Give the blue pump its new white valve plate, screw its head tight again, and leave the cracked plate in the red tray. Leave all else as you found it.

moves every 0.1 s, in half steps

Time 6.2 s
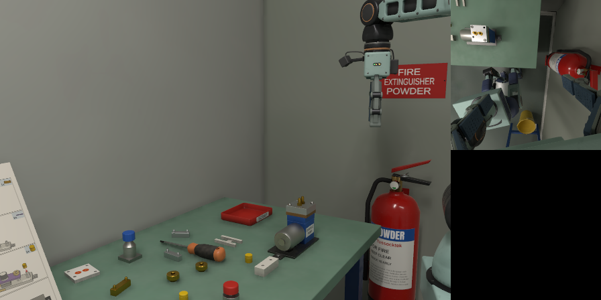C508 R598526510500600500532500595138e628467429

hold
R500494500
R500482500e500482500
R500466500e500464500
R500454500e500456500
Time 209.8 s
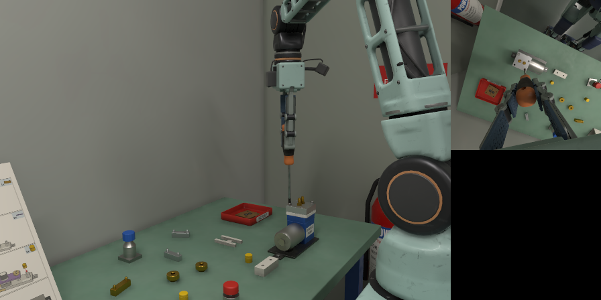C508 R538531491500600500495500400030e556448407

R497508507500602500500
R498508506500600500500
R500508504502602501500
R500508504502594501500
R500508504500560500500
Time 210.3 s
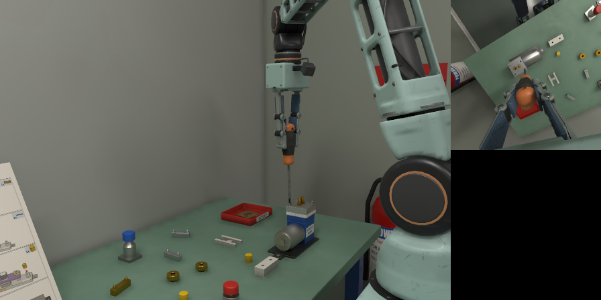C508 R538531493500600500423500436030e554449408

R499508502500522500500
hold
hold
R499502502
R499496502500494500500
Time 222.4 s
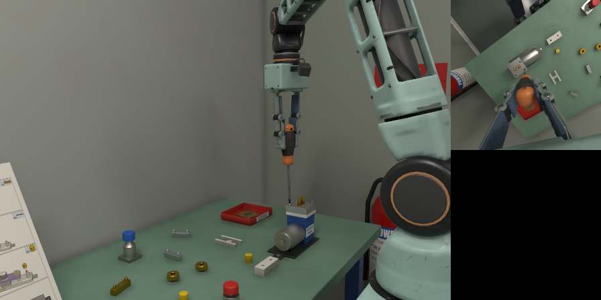C508 R538532493501600499418500443030e551450409

R501506498
hold
hold
R499502502
R497496501500492500500
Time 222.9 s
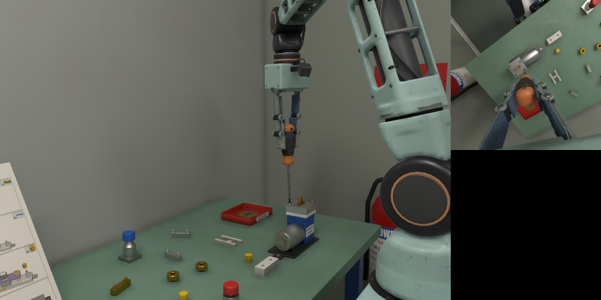C508 R538532493500600500418500443030e552450408

R498496499500452500500
R501496496499406502500
R502498494499388502500
R501498492500384500500
R501500492500382500500
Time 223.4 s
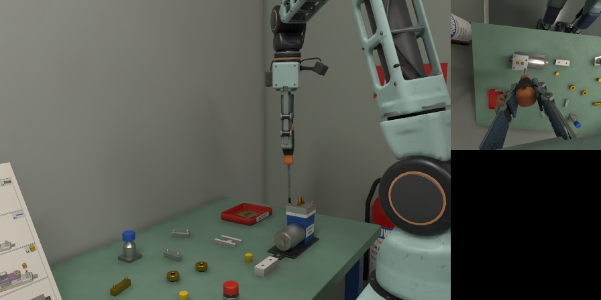C508 R538531492500600500485500401030e555449407

R502500494500384500500
R506500496500382500500
R505500498498382499500
R504500500498384499500
R507500498500384500500
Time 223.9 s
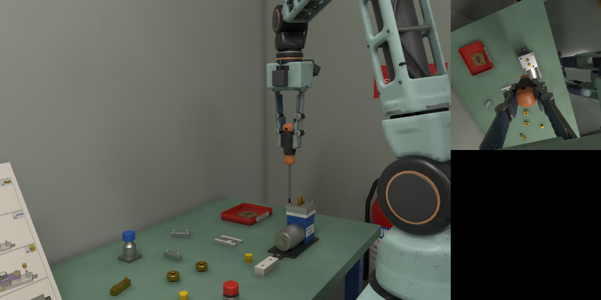C508 R539531491500600500581500442030e558448407

R507498498500382500500
R508498501500382500500
R507500505500382500500
R505500504500384500500
R504500506500382500500
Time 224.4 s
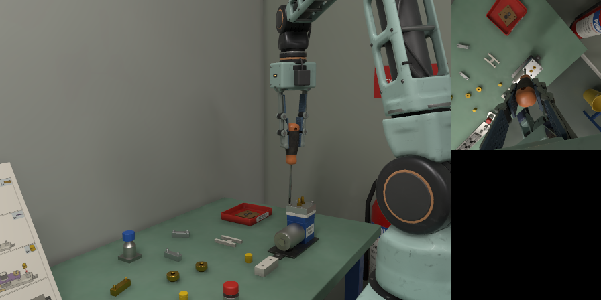C508 R541531491500600500588500547030e560448407

R500500504501382498500
R498500506501384498500
R500500506500384500500
R500500506500384500500
R498500506500382500500
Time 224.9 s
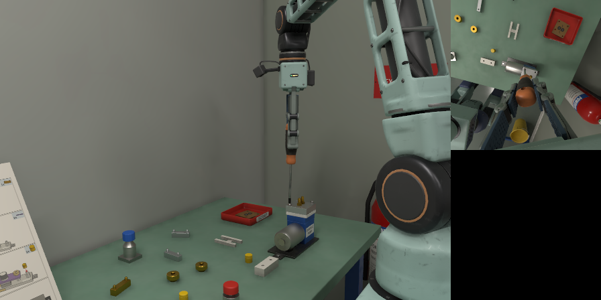C508 R541531493500600500498500600030e561448409

R496500505500382500500
R496500505500390500500
R497504503500430500500
R498506499
hold
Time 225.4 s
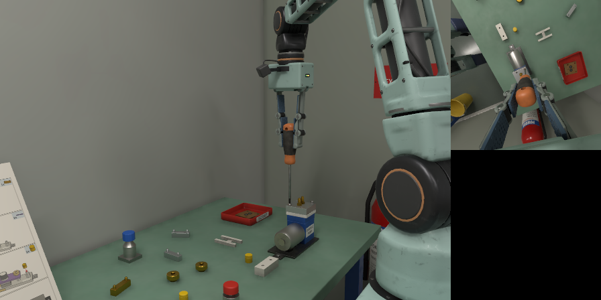C508 R540531494500600500430500571030e561449410

hold
R502508501500542500500
R503512499500584500500
R503510497500600500500
R503510497500602500500
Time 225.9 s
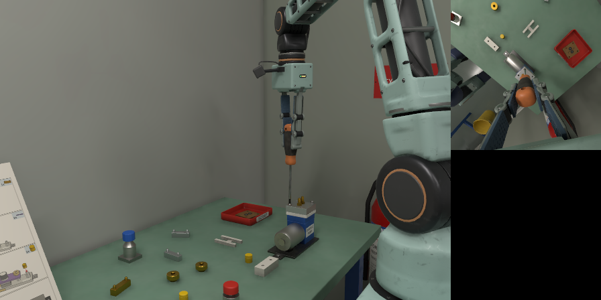C508 R540532493500600500471500596030e561449410

R501510496500602500500
R501510496500600500500
R500510496500602500500
R500510496500600500500
R497510497500602500500
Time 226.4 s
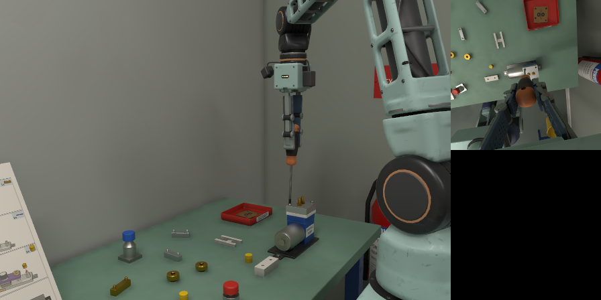C508 R541532492500600500561500580030e560448408

R497510497500600500500
R497510497500600500500
R496510494502600501500
R494510498500602500500
R494510500500604500500
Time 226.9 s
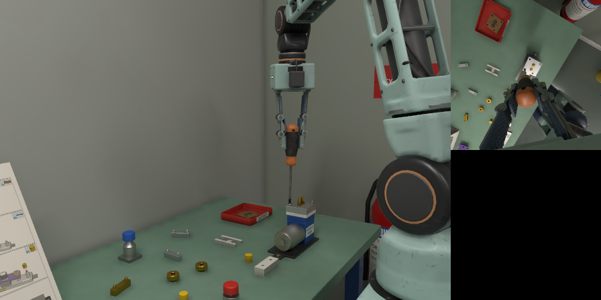C508 R540532490500600500600500499030e559448407

R493510502500604500500
R493508502500600500500
R496508500502576501500
R498508499502552501500
R500500500500496500500
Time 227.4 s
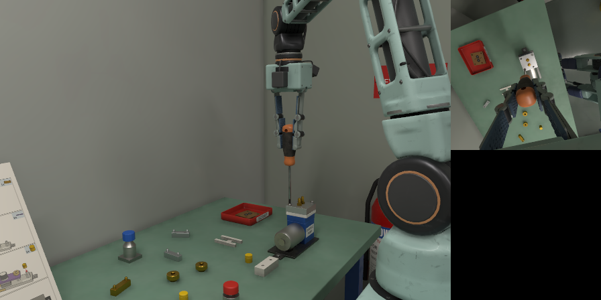C508 R538532490501600500574500432030e558448406

hold
hold
R500500500500500500500
hold
hold
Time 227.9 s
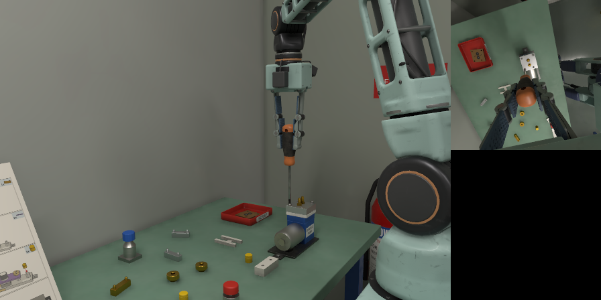C508 R538532491501600500580499440030e558448407

R500494500
R504488500501494503500
R507478498501458503500
R508472497500416500500
R514480492498396499500
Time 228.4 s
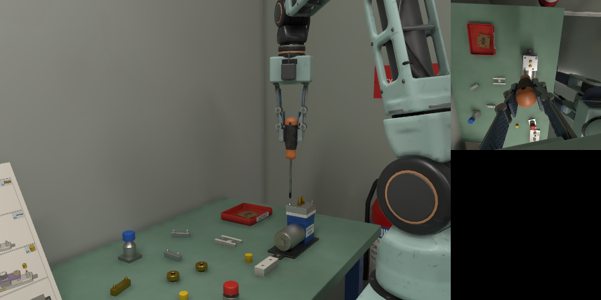C508 R540527490500600500598500478030e559448406

R523492485498390499500
R535498477500392500500
R540498479500392500500
R542498490500390500500
R539500510498390499500
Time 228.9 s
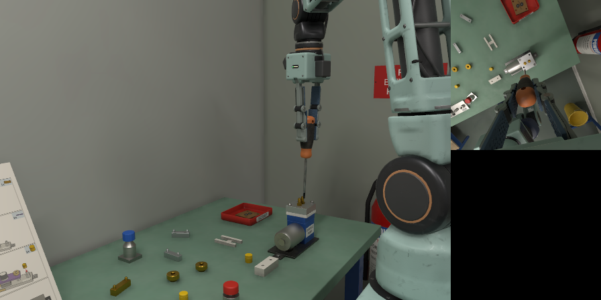C508 R550526486499600500569501572030e564446401

R533500525501390498500
R524502537501390498500
R520502538500390500500
R511502532500390500500
R502504522500388500500
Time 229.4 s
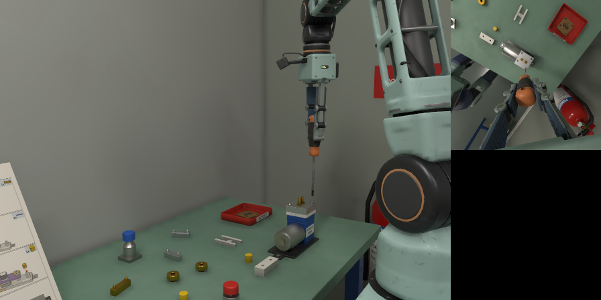C508 R555527495500600499472501596030e563448409

R496506509502390501500
R495508502502392501500
R496506499502398501500
R496504500500434500500
R497500501500474500500
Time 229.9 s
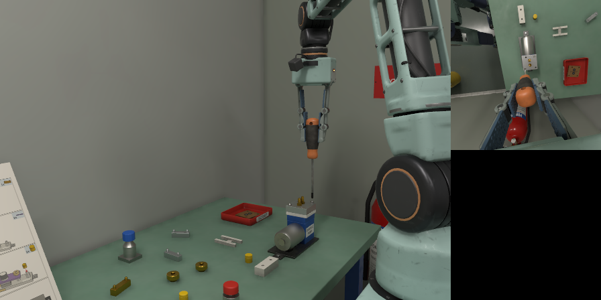C508 R554529496500600500411500546030e564448410

hold
hold
hold
R500504500
R500510500
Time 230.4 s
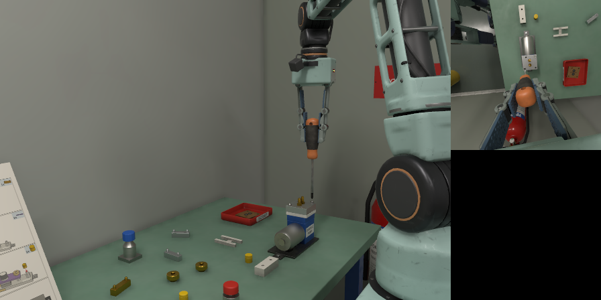C508 R554529496500600500411500546030e564448410

R502510501
R502508501
R501506498
R501506498500502500500
R503508499500526500500
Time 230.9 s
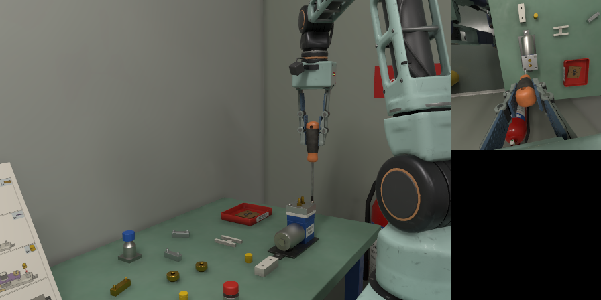C508 R554531496499600500411499546030e564448410

R503508499500556500500
R504508501498570499500
R502506501498572499500
R500506500499572497500
R501506496501574498500
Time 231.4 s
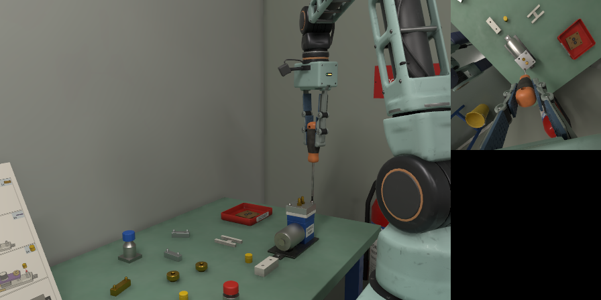C508 R555531496500600500460500591030e563449410

R503506497500574500500
R503506497500574500500
R503506497500574500500
R500506496501574498500
R499506497499572497500
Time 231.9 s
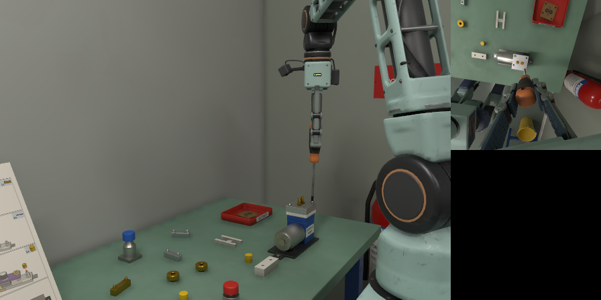C508 R555531494500600500527500596030e563448408

R501506498498572499500
R501506496500574500500
R501504496500574500500
R498504495501574498500
R496506499499574497500
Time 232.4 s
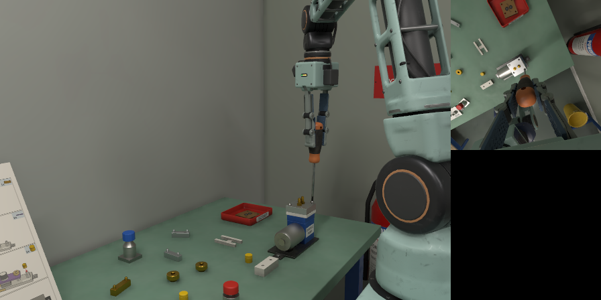C508 R555531493500600500582500557030e562448407

R498506499498574499500
R499506497500574500500
R499506497500574500500
R499506497500572500500
R497506501498572499500
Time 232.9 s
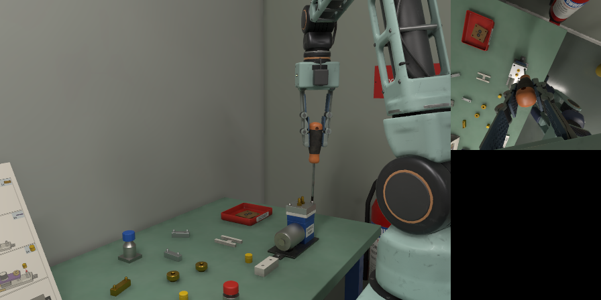C508 R555531493499600500600501499030e562448407

R494506500499574497500
R494506500499574497500
R498506499500574500500
R498504499500572500500
R498506499500574500500
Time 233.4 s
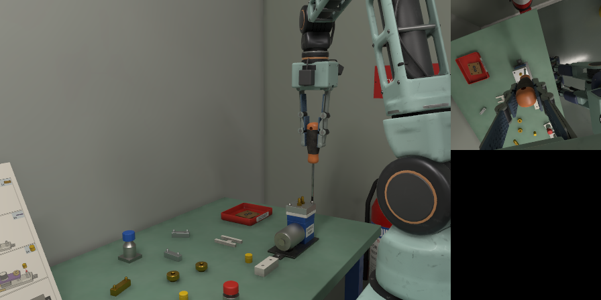C508 R554531493499600500573501431030e560448407

R493506502499574497500
R497506503498574499500
R496506505498574499500
R497506501500572500500
R499506502500572500500
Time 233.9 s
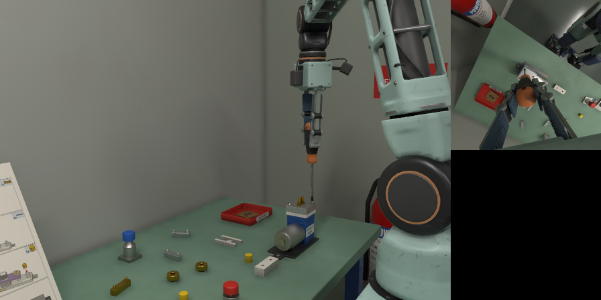C508 R553531493500600500512500401030e559448407

R499506504500572500500
R498506506498574499500
R496506505499574497500
R500506504500574500500
R500506504500572500500
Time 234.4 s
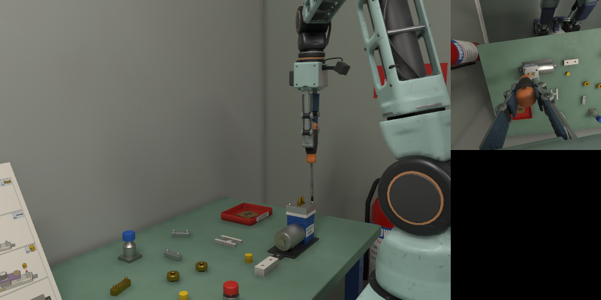C508 R553531495499600500446500416030e556449408

R500504504500572500500
R499504502501570498500
R499504502501546498500
R502504501500518500500
hold
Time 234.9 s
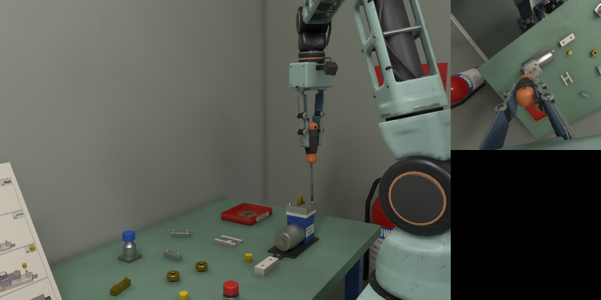C508 R553531495500600500417500444030e555449409

R500504500
hold
R499500502
R502496501500494500500
R500494500500456500500
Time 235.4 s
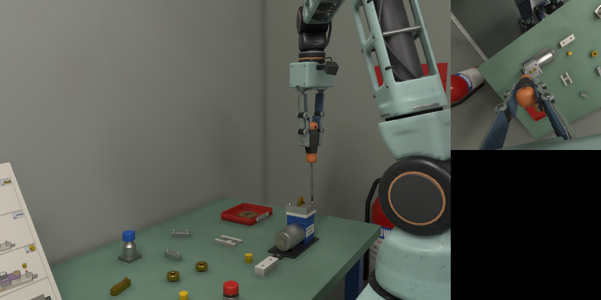C508 R553531495500600500418499443030e555449409

R495494496501410498500
R497498492501386498500
R501500492500384500500
R502500494498382499500
R501500496498382499500
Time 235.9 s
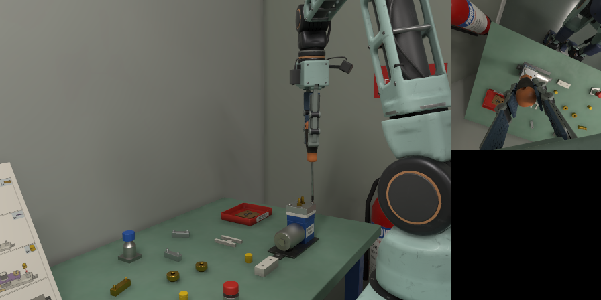C508 R552531494500600500514500401030e558448407

R501500496498382499500
R508500495499382502500
R508500495499382502500
R505500498500384500500
R504500500501382498500
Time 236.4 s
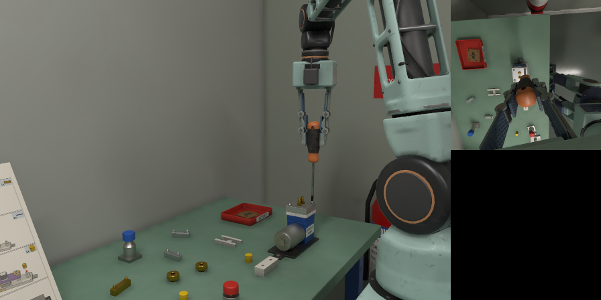C508 R554531493500600500595500468030e561448407

R505500504498382499500
R505498504498382499500
R507500505500384500500
R505500504500382500500
R503500503500382500500
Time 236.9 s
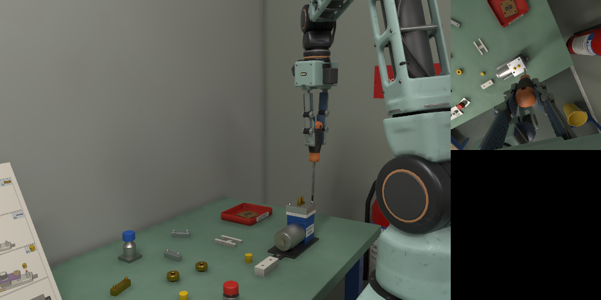C508 R555531494500600500571500571030e562448408

R502500505500382500500
R500498506500382500500
R497500507500384500500
R498500506500384500500
R496500505500382500500
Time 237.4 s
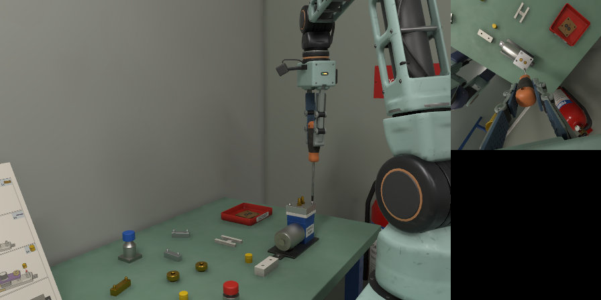C508 R555531495500600500468500595030e563448410

R494500504500388500500
R497502503500426500500
R500506500500480500500
R504508495502540501500
R506508496502590501500
